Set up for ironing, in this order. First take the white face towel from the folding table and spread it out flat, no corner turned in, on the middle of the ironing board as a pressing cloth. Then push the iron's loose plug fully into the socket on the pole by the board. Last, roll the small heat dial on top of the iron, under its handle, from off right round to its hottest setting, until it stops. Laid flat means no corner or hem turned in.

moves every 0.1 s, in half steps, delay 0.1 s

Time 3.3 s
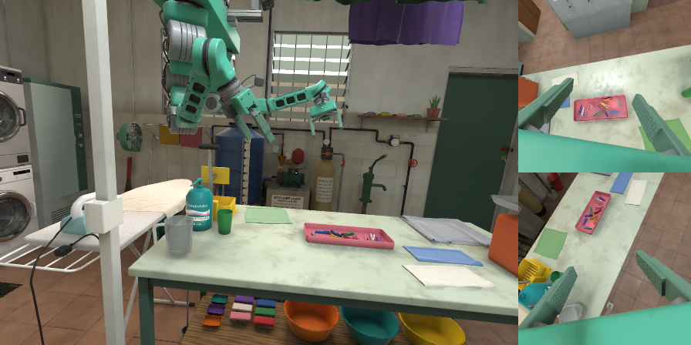C511 R499511434553578534554500416104e425500489 L569504517504575434413535534104e477476584

hold
E501491
E502467
E504433
E506400
E508377
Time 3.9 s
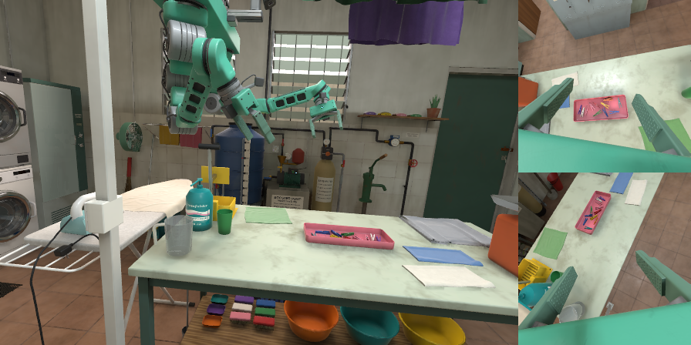C511 R499511434553578534554500416104e425500489 L569504517504575434413535534104e477476584

E509369
E508378
E507402
E504438
hold
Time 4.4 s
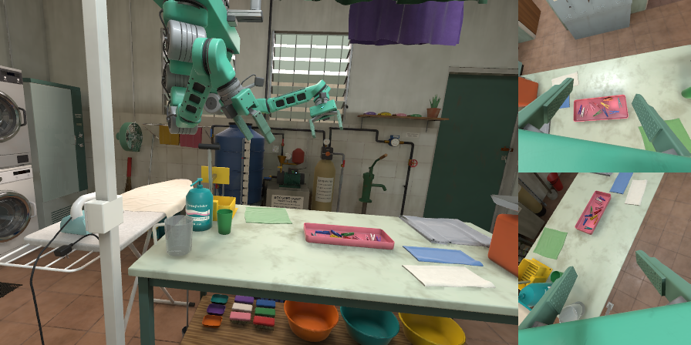C511 R499511434553578534554500416104e425500489 L569504517504575434413535534104e477476584

hold
hold
hold
hold
hold
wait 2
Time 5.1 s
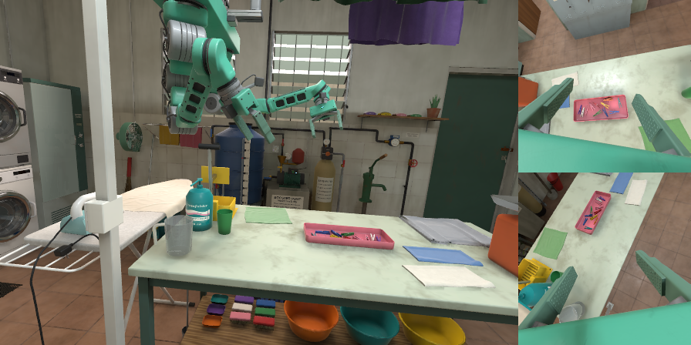C511 R499511434553578534554500416104e425500489 L569504517504575434413535534104e477476584

hold
hold
hold
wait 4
B504502500
B512507500
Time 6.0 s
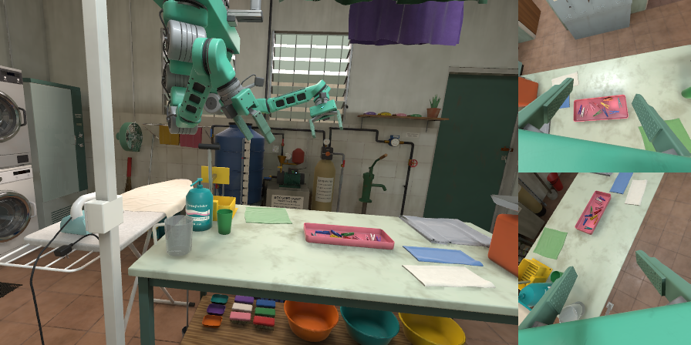C511 R499511434552578534554500416104e426500489 L569505517504575434413535534104e478476584

B523513500
B533518500
B541523499
B548527499
B554530499
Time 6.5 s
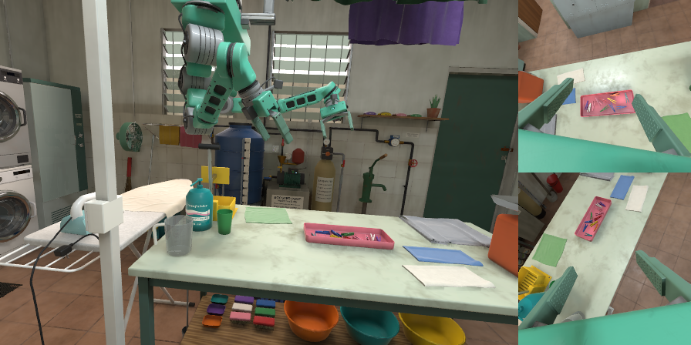C511 R515511441553578534554500416104e439500495 L585504524504575434413535534104e491476590

B558532499
B559533499
B558533500
B557532500
B554530499
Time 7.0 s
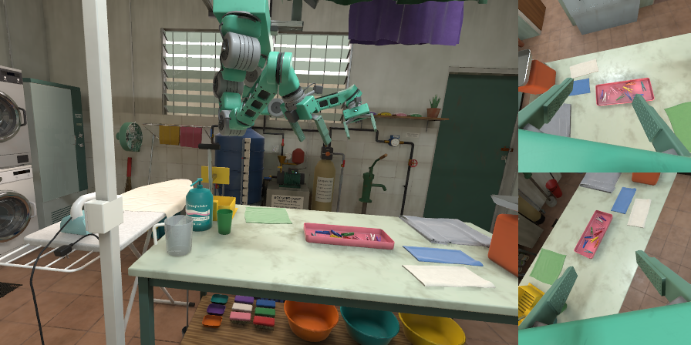C511 R546511455553578534554500416104e470500509 L617505538504575434413535535104e522476604

B547526499
B540522499
B531517500
B521512500
B511506500
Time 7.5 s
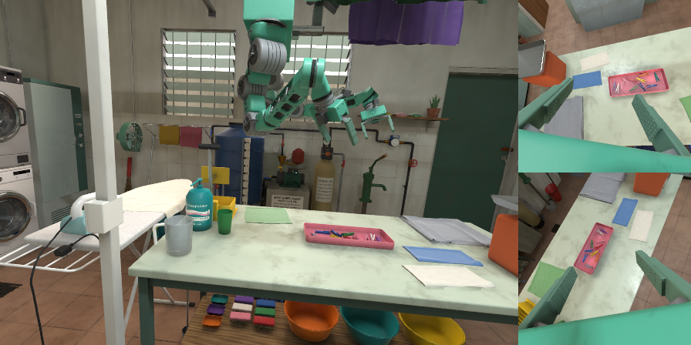C511 R570511466553578534554500416104e496500521 L640504548504575434413535535104e549476616

hold
hold
hold
hold
hold
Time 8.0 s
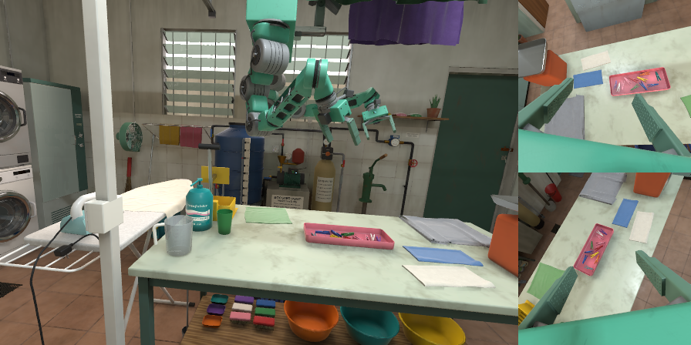C511 R570511466553578534554500416104e497500522 L641504548504575434413535535104e550476616

hold
hold
hold
hold
R500506500 L500506500
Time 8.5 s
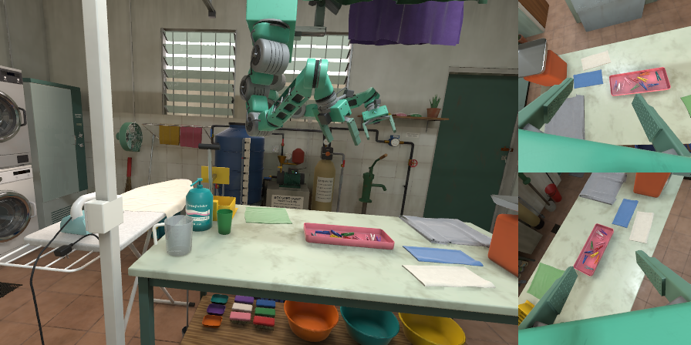C511 R570511466553578534554500416104e497500522 L641504548504575434413535535104e550476616

R500516500e500516500 L500516500e500516500
R500528500e500530500 L500528500e500530500
R500538500e500540500 L500540500e500540500
R500548500e500544502 L500546500e500542500
R500554500e498548502 L500556500e498548500
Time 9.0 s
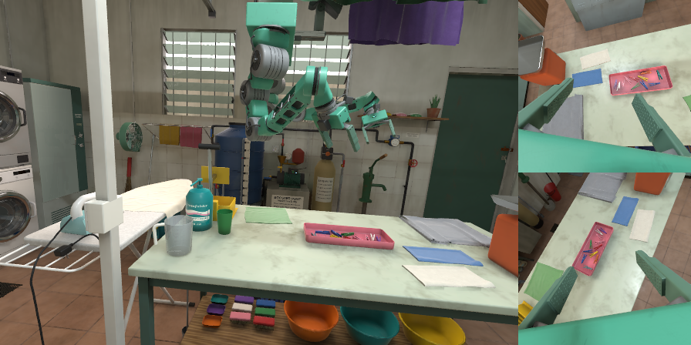C511 R570517466553578534554500416104e497505522 L641511548504575434413535535104e550481616

R500554500e498550502 L500554500e500550500
R500550500e500548500 L500550500e500550500
R500546500e500546500 L500542500e500546500
R500546500e500546500 L500544500e500546500
R500546500e500546500 L500546500e500546500
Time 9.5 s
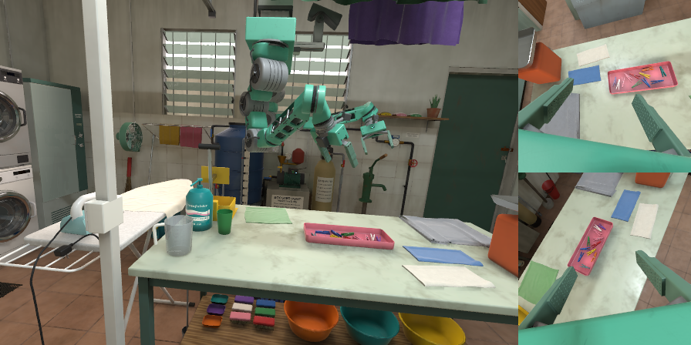C511 R570531466553578534554500416104e497519522 L641525548504575434413535535104e549495616

R500546500e500546500 L500546500e500546500
R500546500e500546500 L500546500e500546500
R500546500e500546500 L500546500e500546500
R500544500e500546500 L500544500e500546500
R500544500e500546500 L500546500e500546500
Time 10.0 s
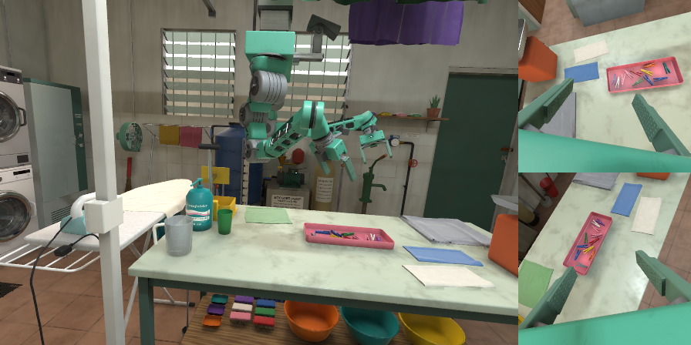C511 R570543466553578534554500416104e497530522 L641536548504575434413535535104e549507616

R500546500e500546500 L500546500e500546500
R500544500e500546500 L500544500e500544500
R500544500e500546500 L500544500e500544500
R500542500e500546500 L500544500e500544500
R500538500e502542498 L500538500e502542500
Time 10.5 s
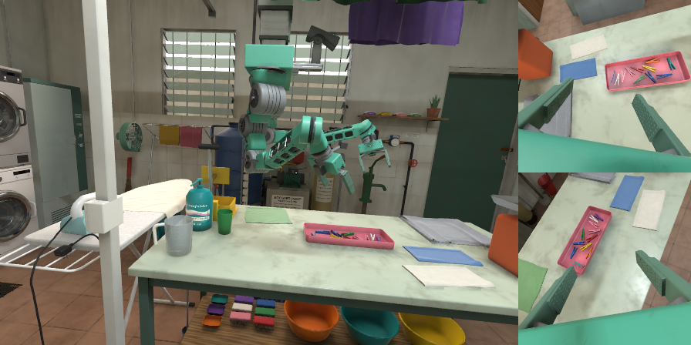C511 R570554466553578534554500416104e497542522 L641548548504575434413535535104e549518616

R500528500e502536496 L500526500e502536500
L500512500
hold
R500500500
hold
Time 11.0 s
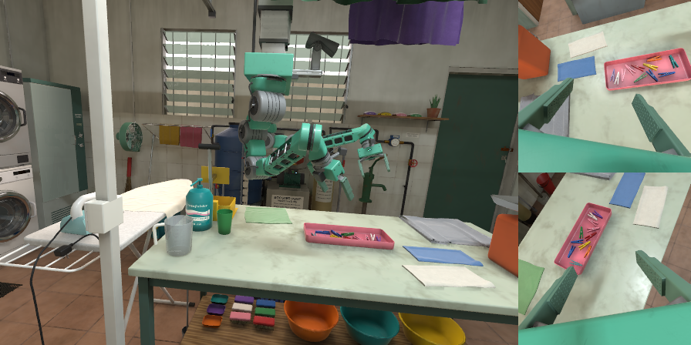C511 R570557466553578534554500416104e497546522 L641551548504575434413535535104e549522616

hold
hold
E500504
E500523
E500554
E500589
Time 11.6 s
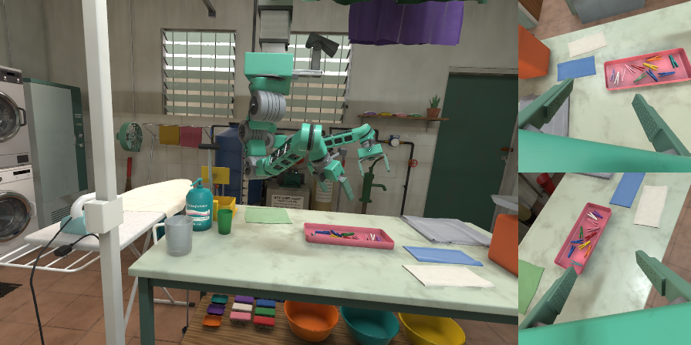C511 R570557466553578534554500416104e497546522 L641551548504575434413535535104e549523616

E500616
E500628
E500622
E500599
E500563
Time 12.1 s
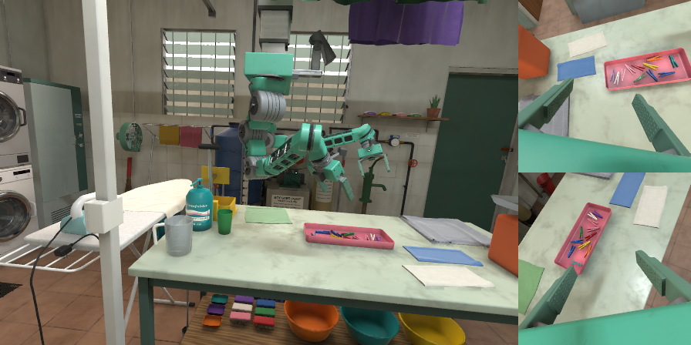C511 R570557466553578534554500416104e497546522 L641551548504575434413535535104e549523616

hold
hold
hold
hold
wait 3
B504501495
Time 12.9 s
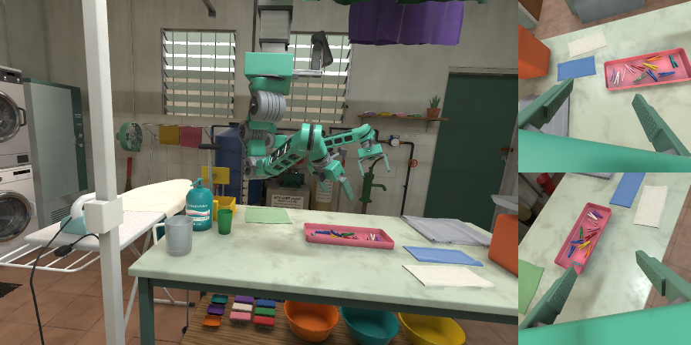C511 R570557466553578534554500416104e497546522 L641551548504575434413535535104e549523616

B511503484
B521505471
B530507459
B538509448
B545510439
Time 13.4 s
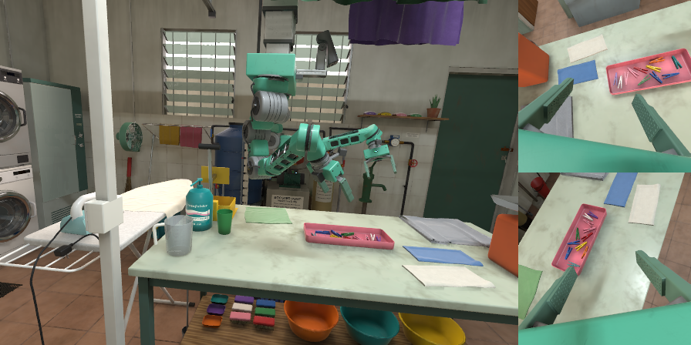C511 R570557462556578528545500411104e504546525 L648551537498575434417535543104e567523613

B551510432
B555511427
B558511422
B558512421
B558511421
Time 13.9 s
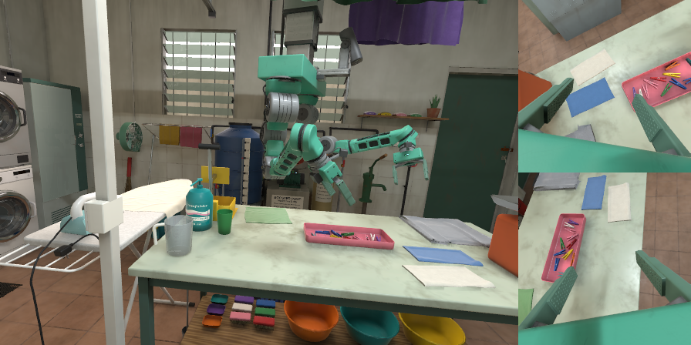C511 R569557451561578513521500402104e522546529 L664551504481575437431535563104e606522597

B556511424
B553511428
B549510433
B542509443
B536508452
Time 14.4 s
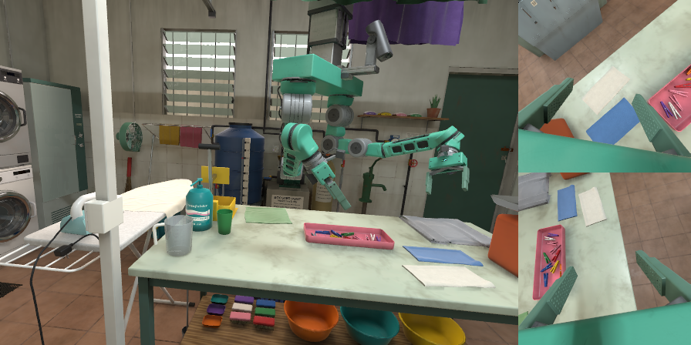C511 R565557441563578496494500400104e540546528 L671551466465575445450535579104e638522572

B527507463
B518504475
B509502488
B503503493
B503510487
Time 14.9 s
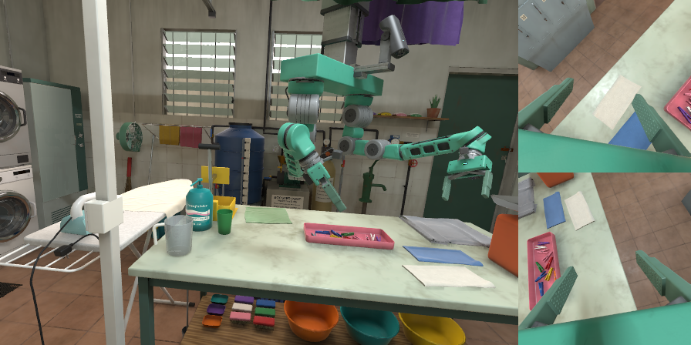C511 R563557436562578490484500401104e545546527 L670551452459575448458535584104e647522563

B507519474
B512527462
B517535450
B520542440
B523548432
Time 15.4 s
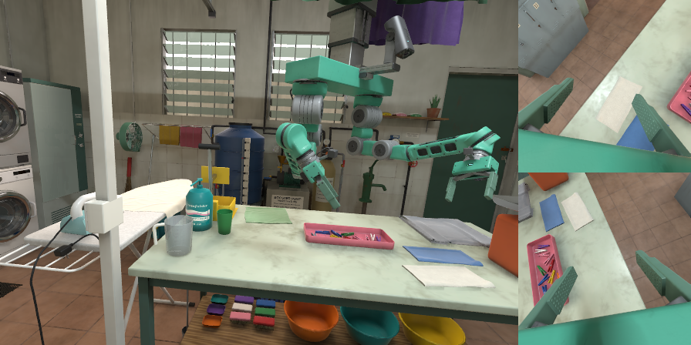C511 R561557445560578482472500404104e557546538 L670551446453575454469535588104e663523559

B525551427
B527553423
B528555420
B527554421
B526553423
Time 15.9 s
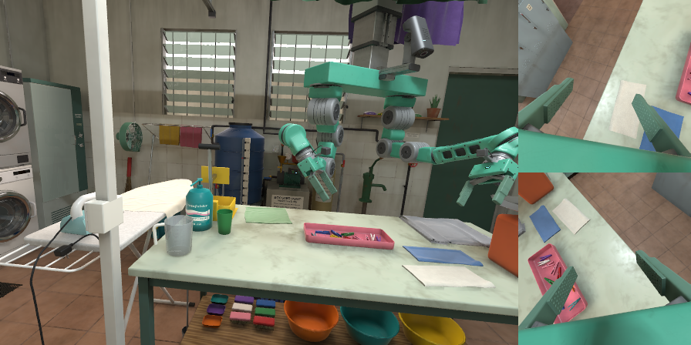C511 R562557461554578468449500414104e579546551 L668551435443575467492535593104e687522547

B525550427
B523545435
B520540442
B516534451
L498500500 B512526462
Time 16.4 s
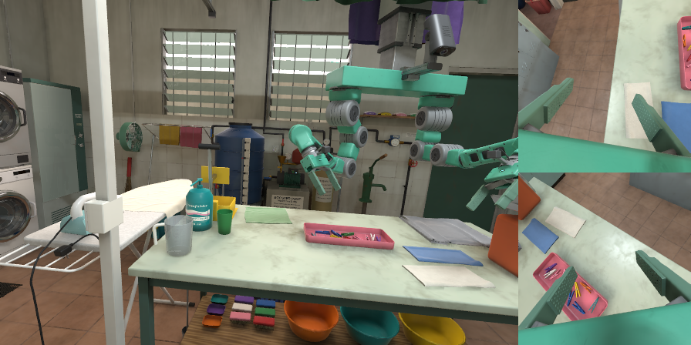C511 R568557476543578455428500431104e609546559 L662551423436575483517535592104e712522525

B508518474
B503508488
hold
hold
hold
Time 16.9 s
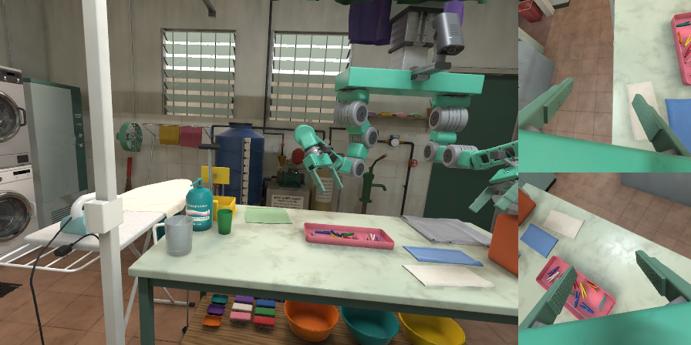C511 R569557480540578452423500436104e615546560 L660551421435575488523535591104e715522521

hold
hold
hold
R470530505509498522497 L502512502488514496497
R436558509518496547492 L504526502474528489492
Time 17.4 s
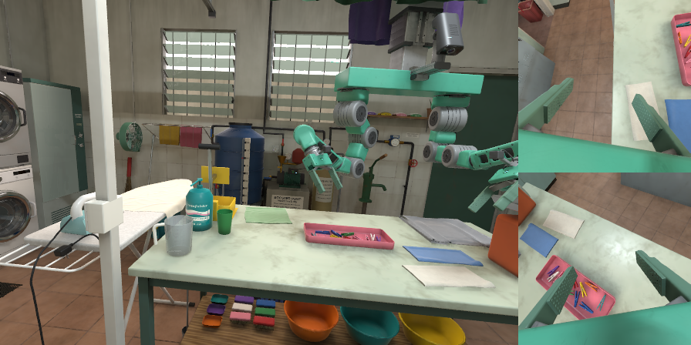C511 R569558480540579452424500436104e614546560 L660551421435575487524535591104e715522521

R403570514525494567500 L504540504465538483500
R383560515527490579487 L506544506461544480487
R365540512530486589500 L506548508457550478500
R360512506530482595489 L508548510455554476493
R362476496528478597500 L510546510455556476500
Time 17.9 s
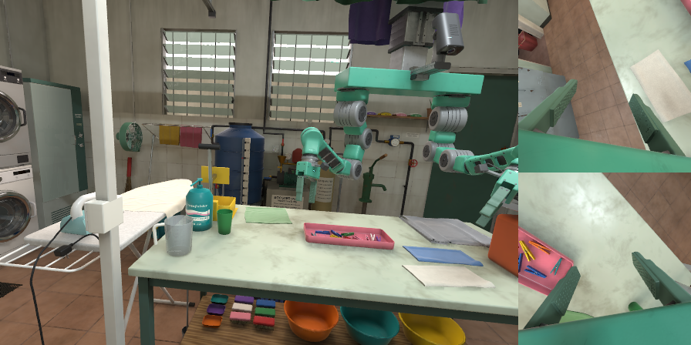C511 R539572483479595476443468424086e612549561 L662563423444581484563555555087e714529524

R373446485526474599494 L512546510457556474494
R389416465524470599500 L511546512459558474500
R412394448524466597495 L511544514459558474494
R443374432522464595500 L511542514461558474500
R471360419522462595495 L513540517463558474495
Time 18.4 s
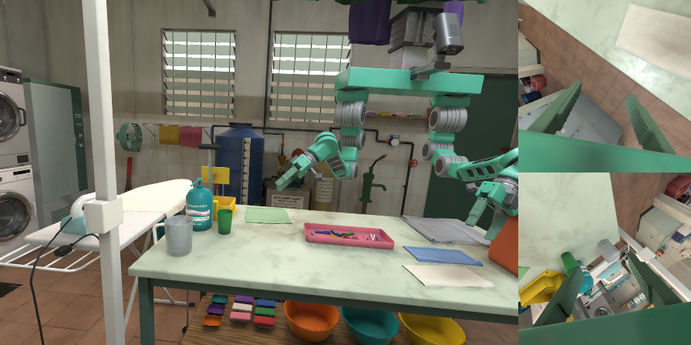C511 R514551474420555478498461408076e609552563 L665574426453586479588547496076e714536530

R504360408520460591500 L513536517467554475500
R530360399518458589496 L513534517467554475496
R558376400517458581500 L513528515471550475500
R580386401517458577496 L513528517473548475497
R600398402517458573500 L513524515475548477500
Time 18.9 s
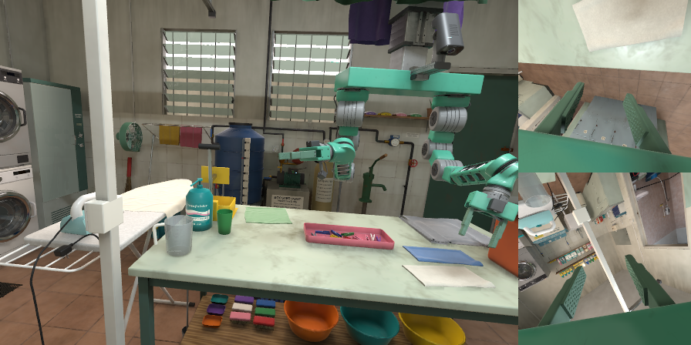C511 R520522453411503455544489411066e608553565 L668581430461589476584523451066e715540535

R612410407517458569497 L513526517477546477496
R622428413515458567500 L513522515479544477500
R626442417515460565497 L513522517479542477497
R631460425515460563500 L513518517481542479500
R637470432518462561497 L513518517483542479497
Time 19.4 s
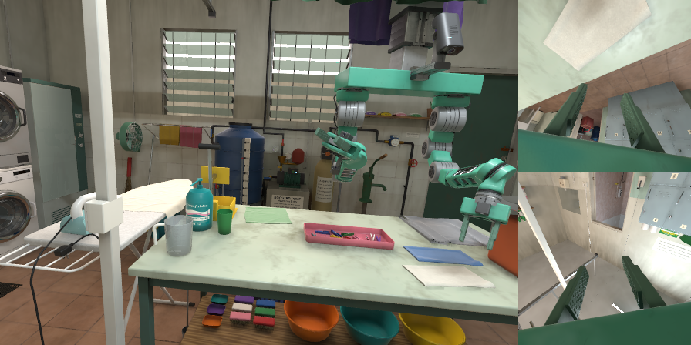C511 R552502429445465424566538435057e605554565 L671587434469591471557494418057e716545542

R643488442518462559500 L513516515483542479500
R644498450518462559497 L513516515483540479497
R648514458518462559500 L515514517483540479500
R648526466518462559497 L515514517485540477497
R645540476518462557500e496498504 L513512517485540477500e504506512
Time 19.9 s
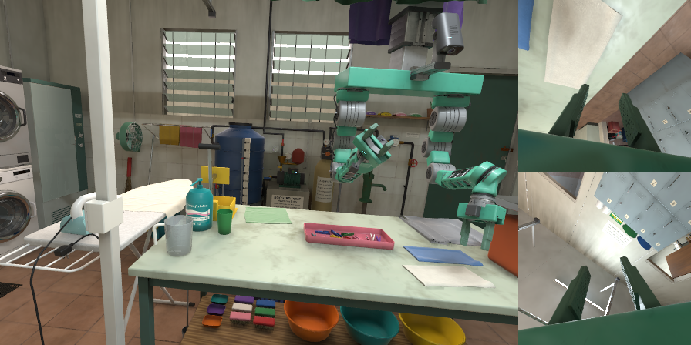C511 R587503418490462408553576463048e604555565 L675591438475591468522473406048e718547548

R643552484520462559496e498494504 L513512517485540477497e505510522
R638566496520464559500 L515510519485540477500
R632582503522464559497 L517512519487542475496
R623592515522464561500 L517508517487542475500
R617604523521464563497 L517510517487542475497
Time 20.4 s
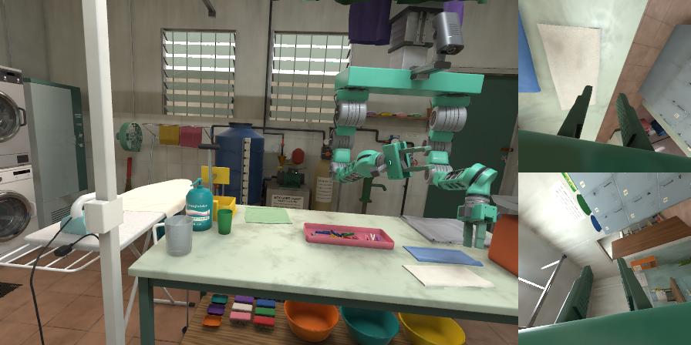C511 R617517416529481406520597486041e603554567 L678594442481592465486462408041e719549553

R607616532521466565500 L517508519487544473500
R598624540523466565496 L519508521489546472496
R584632549525466569500 L519504521489546472500
R572640559525466573495 L521504521487548469496
R551644568525468577500 L521502523487552467500
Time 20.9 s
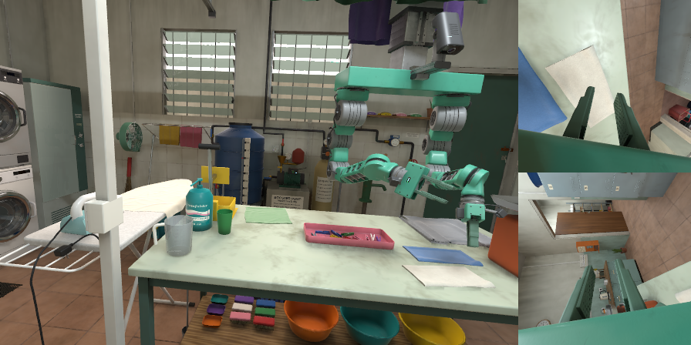C511 R644551427555528421459591504029e601553569 L683595447489591460440462430029e722550561

R533648575527468581495 L523502525489554466495
R517646579526470587500 L525500525489556464500
R505636580524472589497 L527500525490558462496
R495610574521478583500 L525498525491554464500
R485582561517482575496 L523494521493548466497
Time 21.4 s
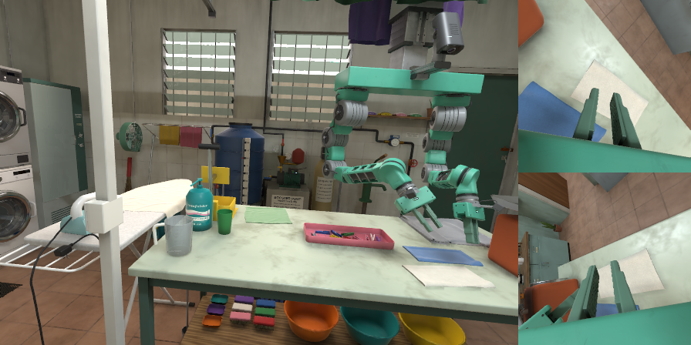C511 R648585446532576444408540502021e596552570 L690595454497589455406483470021e725550569

R478556549515486567500 L519494519493542470500
R476538541512490559500 L517496517495536474500
R483522527506494538500 L512498510497524482500
R494508512503498516500 L506498504
R498500500
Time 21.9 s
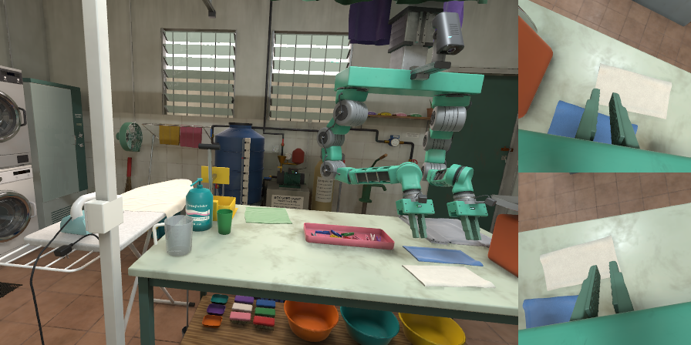C511 R644594455502588452400500496017e594552566 L693594457502588452400500496018e728549574

hold
hold
R500522500 L498520500
R498542502 L496542500
R498558504 L496558502
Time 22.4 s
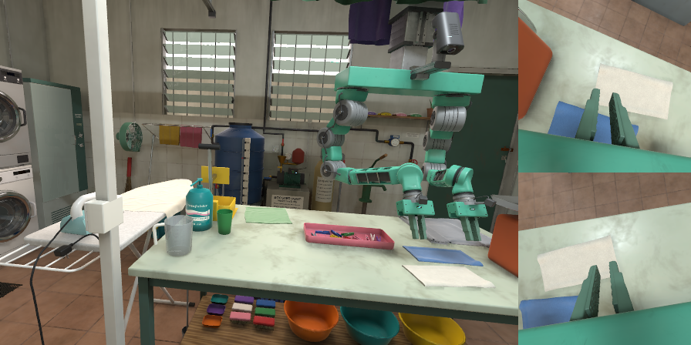C511 R644598455502588452400500496017e594552566 L693598457502588452400500496018e728550574

R498556504 L496556504
R498558502 L496558502500502500500
R496558502 L498558502
R498558504 L496558502
R498558504 L496556502
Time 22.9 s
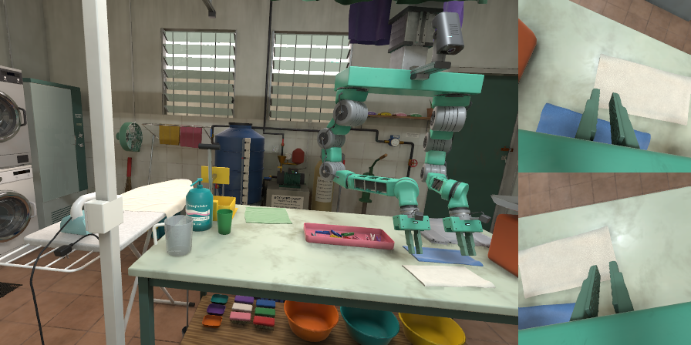C511 R643612456502588452400500496017e593553567 L692612457502588452400500496018e728551574

R498556504500500498500 L496556504500500502500
R498546502 L498546502
R498528502 L498528500
R500512500 L500510500
hold
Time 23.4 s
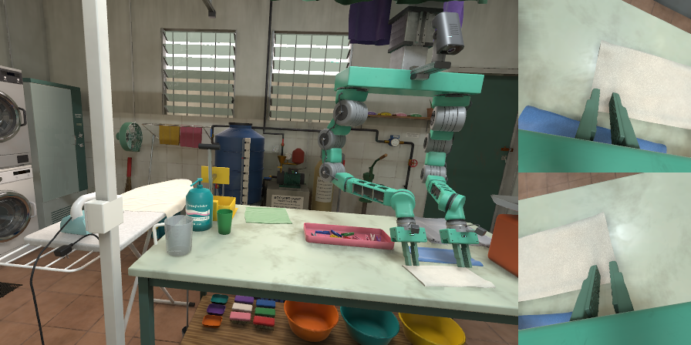C511 R643622456502588452400501496017e593554567 L691622458501588452400500496018e728553574

hold
R500498500
hold
hold
R500498500
hold
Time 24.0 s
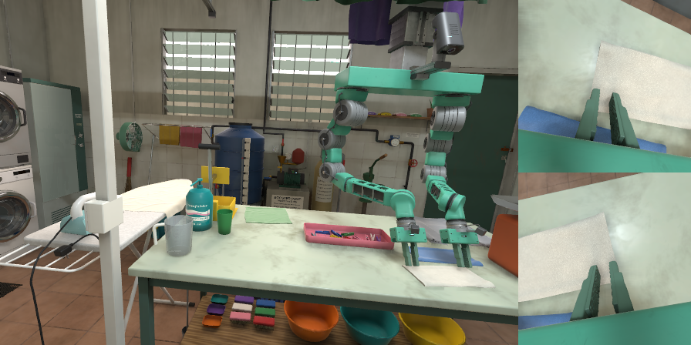C511 R643622456502588452400501496017e593554567 L691622458501588452400500496018e728553574

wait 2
L500502500
R500506500 L500506500
R500510500 L500510500
R500512500 L500512500
R500512500 L500512500
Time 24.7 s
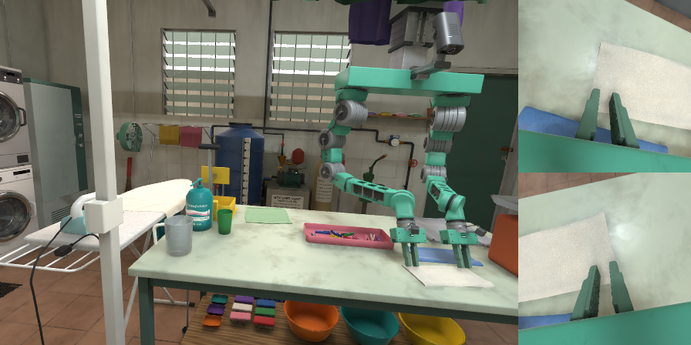C511 R642623456502588452400501496017e593554567 L691623458501588452400500496018e728553574

R500512500 L500512500
R500512500 L500512500
R500500502 L500500502
hold
hold
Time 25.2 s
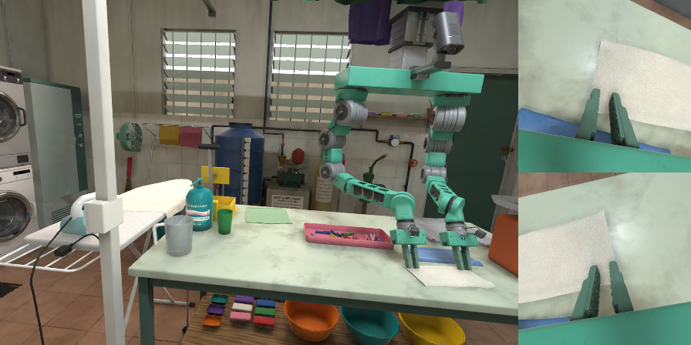C511 R643624456502588452400501496017e593555567 L691624458501588452400500496018e728553574

hold
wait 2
R498506500 L500506500
R500510500 L498510500
R506510500 L492510502
R512510502 L486510503
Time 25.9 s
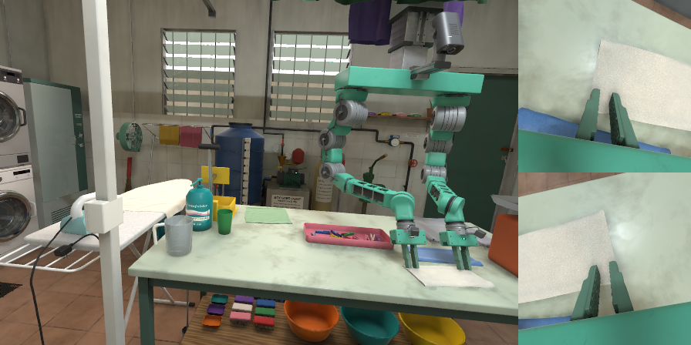C511 R643624456502588452400501496017e594555567 L691624457501588452400500496018e728553573

R512510504500500500492 L488510504502500500491
R506510506502500500492 L494510504502500500491
R500510506502500500492 L500510506502500500491
L500510506
L500508506500500500493
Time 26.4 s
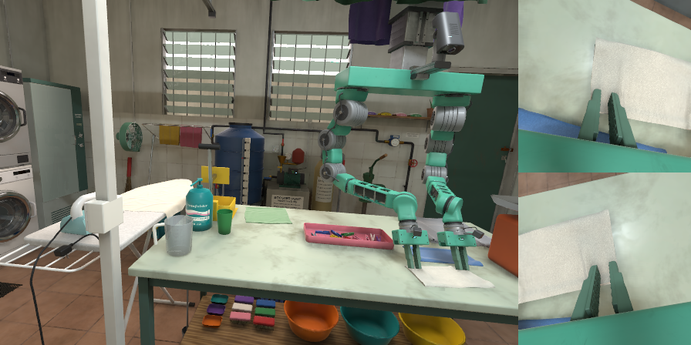C511 R645624455502588452400501496014e594555566 L689624457502588452400500496011e728553572

R498508504502500500494 L500506504
L500506504500500502495
hold
R500508504500500500500 L500504504502500500500
hold
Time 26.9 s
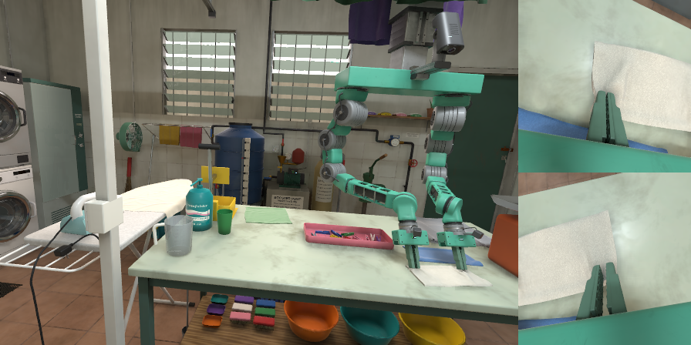C511 R645624456502588452400501496008e594555566 L689625457501588452400500496001e728553573

hold
hold
R498506504
L500504502
hold
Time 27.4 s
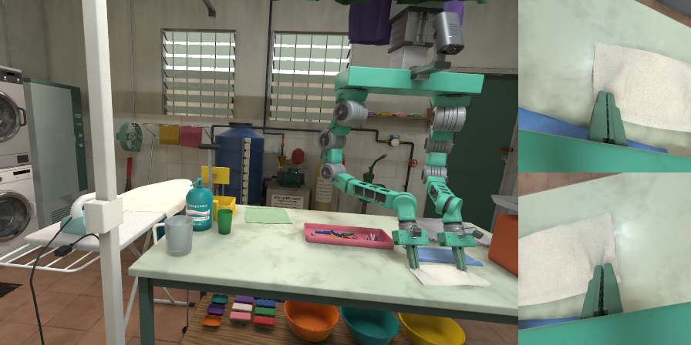C511 R645624456503587452400501496002e594555566 L689625458502588452400500496000e728553572

hold
hold
hold
hold
hold
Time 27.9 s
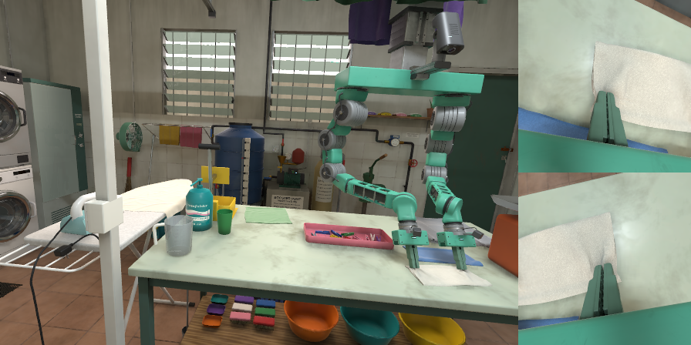C511 R645624456503587452400501496002e594555566 L689625458502588452400500496000e728553572

hold
hold
hold
hold
hold
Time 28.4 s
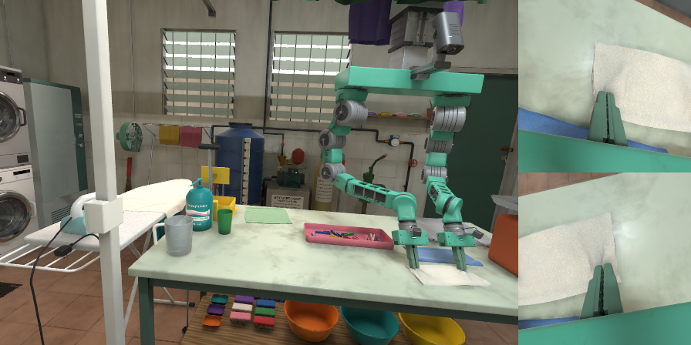C511 R645624456503587452400501496002e594555566 L689625458502588452400500496000e728553572

hold
hold
hold
hold
hold
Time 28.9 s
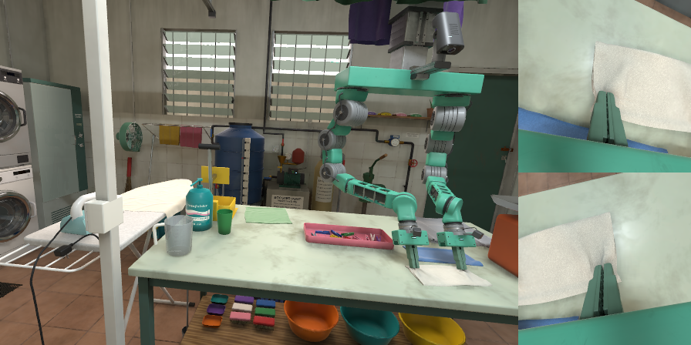C511 R645624456503587452400501496002e594555566 L689625458502588452400500496000e728553572

hold
hold
hold
hold
hold
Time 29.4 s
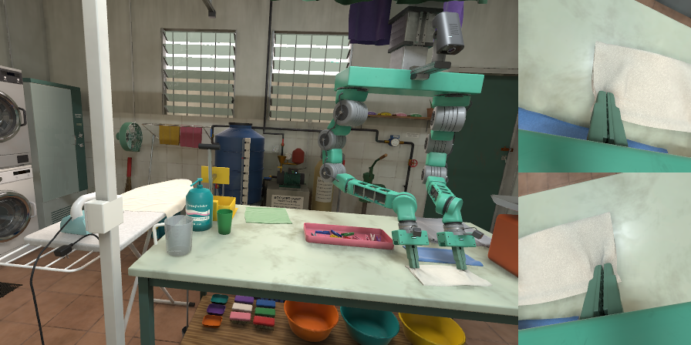C511 R645624456503587452400501496002e594555566 L689625458502588452400500496000e728553572

hold
hold
hold
hold
hold
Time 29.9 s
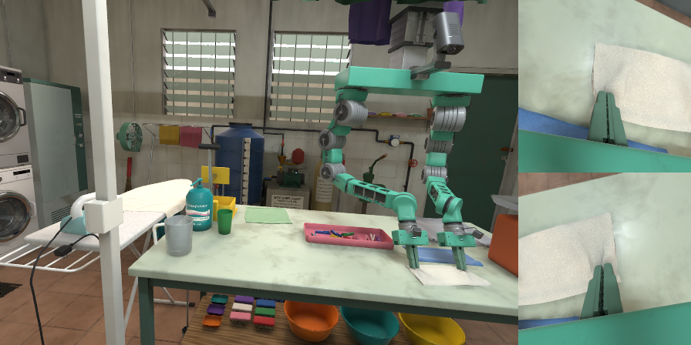C511 R645624456503587452400501496002e594555566 L689625458502588452400500496000e728553572

hold
hold
hold
hold
hold
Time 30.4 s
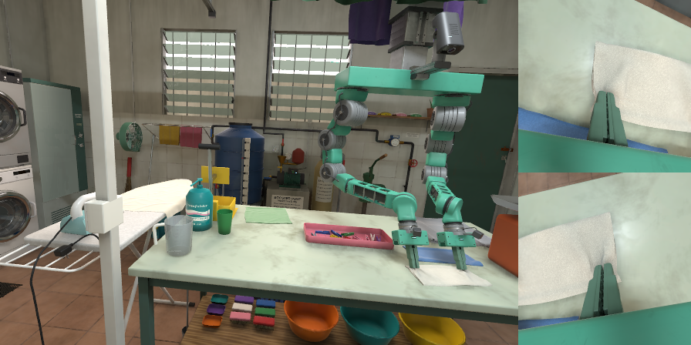C511 R645624456503587452400501496002e594555566 L689625458502588452400500496000e728553572

hold
hold
hold
hold
hold
